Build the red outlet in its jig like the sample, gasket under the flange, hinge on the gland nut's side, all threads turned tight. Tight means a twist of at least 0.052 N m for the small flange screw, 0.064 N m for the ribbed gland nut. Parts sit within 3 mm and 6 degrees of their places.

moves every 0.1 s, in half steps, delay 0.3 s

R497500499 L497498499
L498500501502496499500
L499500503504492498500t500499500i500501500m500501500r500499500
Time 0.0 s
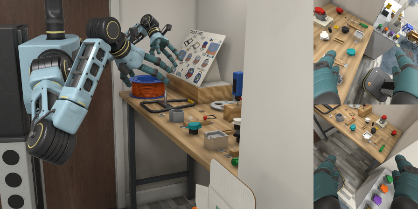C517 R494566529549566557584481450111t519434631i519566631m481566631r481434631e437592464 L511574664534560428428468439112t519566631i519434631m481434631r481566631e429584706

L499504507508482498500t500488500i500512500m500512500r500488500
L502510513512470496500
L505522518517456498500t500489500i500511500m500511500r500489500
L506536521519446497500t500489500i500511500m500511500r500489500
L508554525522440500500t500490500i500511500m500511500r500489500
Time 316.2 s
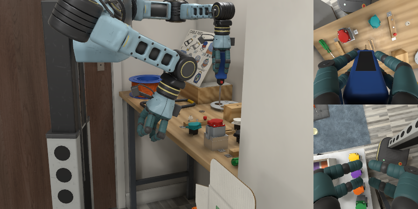C517 R492601492457590492482500598008t519487609i519512609m481513609r481487609e457518460 L562579625499600500499500600032t518524630i519477630m481475630r481526631e521527689

L566514626502476499500i505535482m505538480r505461480
L563516625502476499500i505535482m505538480r505461480
L562518623502474499500i505535482m505538480r505461480
L562520623501474497500i505535482m505538480r505461480
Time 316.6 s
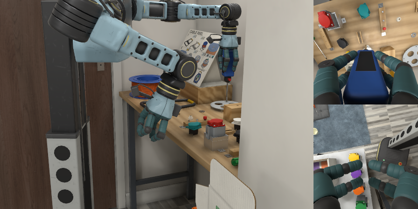C517 R492601492457590492482500598008t519487609i519512609m481513609r481487609e457518460 L573581646499600500484500599032t518524630i519477630m481475630r481526631e515527695

L561522617501474497500i505535482m505538480r505461480
L558524610501474497500i505535482m505538480r505461480e517498485
L547522593502478499500i505535482m505538480r505461480
L536518571502482499500i505535482m505538480r505461480
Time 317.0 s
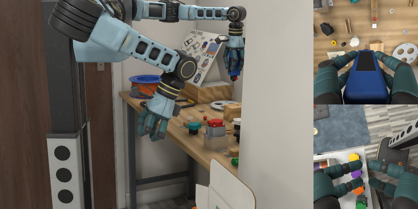C517 R492601493457590492482500598008t519487609i519512609m481513609r481487609e457518460 L583584665499600500471500596032t518524630i519477630m481475630r481526631e513528696

L523510545i505535482m505538480r505461480
L512504523501494497500i505535482m505538480r505461480
Li505535482m505538480r505461480
Li505535482m505538480r505461480
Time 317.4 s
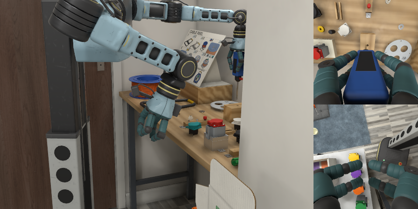C517 R492601493457590492482500598008t519487609i519512609m481513609r481487609e457518460 L590588679499600499461500592032t518524630i519477630m481475630r481526631e516528694

Li505535482m504538480r504461480
Li505535482m504538480r504461480
Li505535482m504538480r504461480
Li505535482m504538480r504461480
Li505535482m504538480r504461480
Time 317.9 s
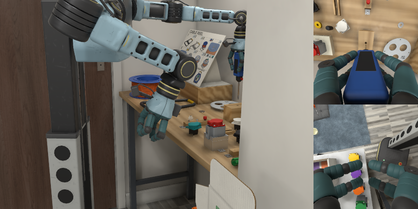C517 R492601493457590492482500598008t519487609i519512609m481513609r481487609e457518460 L592589682500600500458500591032t518524630i519477630m481475630r481526631e516528694

L498496496i504535482m504538480r504461480
Li504535482m504538480r504461480
Li504535482m504538480r504461480
Li504535482m504538480r504461480
Li504535482m504538480r504461480
Li504535482m504538480r504461480
Li504535482m504538480r504461480
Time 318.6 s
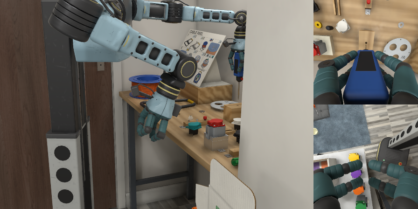C517 R492601493457590492482500598008t519487609i519512609m481513609r481487609e457518460 L592589681500600500458500591032t518524630i519477630m481475630r481526631e516528693

Li504535482m504538480r504461480
L496500500i504535482m504538480r504461480
L496508500500498500500i504535482m504538480r504461480
L496520500i504535482m504538480r504461480
L496534500i504535482m504538480r504461480
L496546500500498500500i504535482m504538480r504461480
L496556500i504535482m504538480r504461480
L496564502i504535482m504538480r504461480
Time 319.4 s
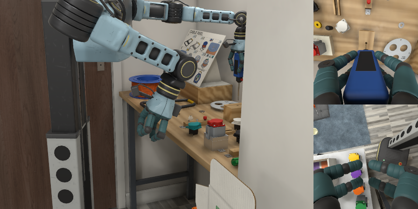C517 R492601493457590492482500598008t519487609i519512609m481513609r481487609e457518460 L592590681500600500458500591032t518524630i519477630m481475630r481526631e516529693

L496570502i504535482m504538480r504461480
L497568499i504535482m504538480r504461480
L496562500i504535482m504538480r504461480
L497544499i504535482m504538480r504461480
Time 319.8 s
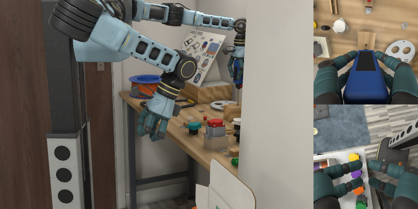C517 R492601493457590492482500598008t519487609i519512609m481513609r481487609e457518460 L592599681499600500457500590032t518524630i519477630m481475630r481526631e517532692

L497530499t500481494i502529487m502532486r502467486
Lt500493498i501512496m501513496r501487496
Lt500501500i500499500m500499500r500501500
Lt499503500i500497500m500497500r500503500
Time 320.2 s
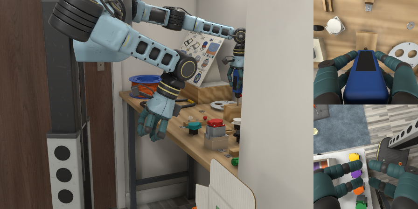C517 R492601493457590492482500598008t519487609i519512609m481513609r481487609e457518460 L592608681499600500457500590032t518524630i519477630m481475630r481526631e518536690

Lt499505500i500496500m500495500r500504500
Lt500514500i500487500m500487500r500513500
hold
Lt501508500m500492500r500508500
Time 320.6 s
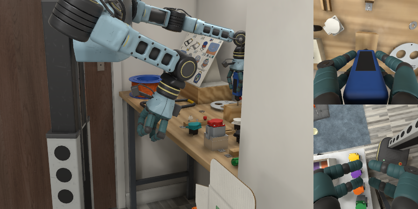C517 R492601493457590492482500598008t519487609i519512609m481513609r481487609e457518460 L592611681500600500457500590036t518526631i519474630m481472630r481528631e518537689

Lr500502500
hold
hold
hold
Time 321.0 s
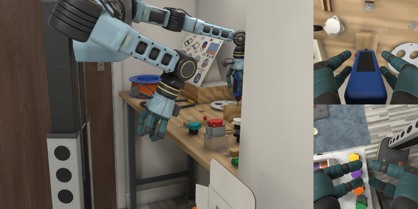C517 R492601492457590492482500598008t519487609i519512609m481513609r481487609e457518460 L592611681500600500457500590060t518539631i519463630m481462631r481539631e518537690

hold
hold
L496500502
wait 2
L496486502
L498470501
L498438501
L497412499
L497390499501504502500
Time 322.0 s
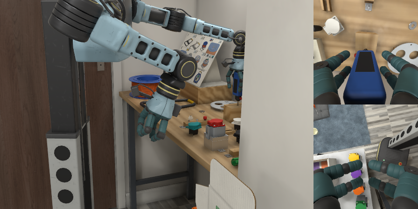C517 R492601493457590492482500598008t519487609i519512609m481513609r481487609e457518460 L592610681500600500457500590061t519539631i519461630m481461630r481539631e518537690

L496384500499512503500t500494500i500506500m500507500r500494500
L496398500498526505500t500488500i500512500m500513500r500488500
L494420501497540508500t500488500i500512500r500488500
L492446502497554513500t500489500i500511500m500511500r500488500
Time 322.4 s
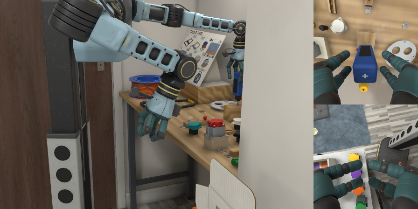C517 R492601493457590492482500598008t519487609i519512609m481513609r481487609e457518460 L592597681500600500458500591061t519539631i519461630m481461630r481539631e517532692

L489464501498564514500t500494499i500510499m500510499r500490498
L486478503499572516500t500497500i500503500m500503500r500496500
L480484501499576516500t500493499i500510498m500510498r500489498
L476486501502576517500t500485496i500521493m500521493r500478493
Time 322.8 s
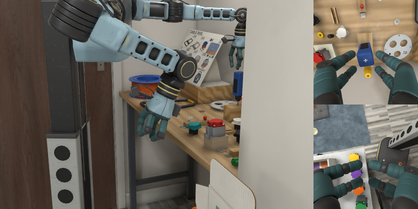C517 R492601493457590492482500598008t519487609i519512609m481513609r481487609e457518460 L591586681496600499474500596038t519527631i519473631m481473631r481528631e517528693

L474488502504576516500t500497499i500505499m500505499r500495499
L470490502505576515500t500505501i500494502m500493502r500507502
L467490501505576515500t500509503
L462492501507576514500i500491503
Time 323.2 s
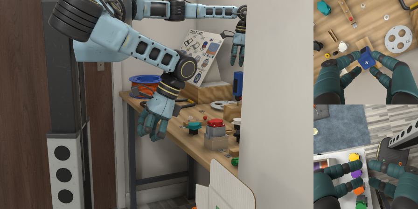C517 R492601493457590492482500598008t519487609i519512609m481513609r481487609e457518460 L588583682487599502517500599011t519515629i519488627m481488628r481511628e519526691

L461494502510576515500
L459496503511576512500
L456498502513576512500
L452502502513576512500
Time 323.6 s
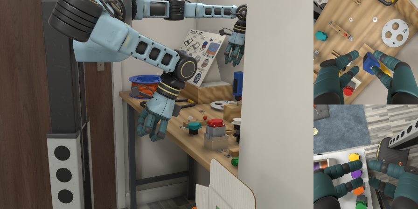C517 R492601492457590492482500598008t519487609i519512609m481513609r481487609e457518460 L584581682483598511550500586027t519522631i519479630m481478631r481521631e518525692

L450504503514576511500
L448506504513576509500
L447508502514576506500
L445510503514576506500
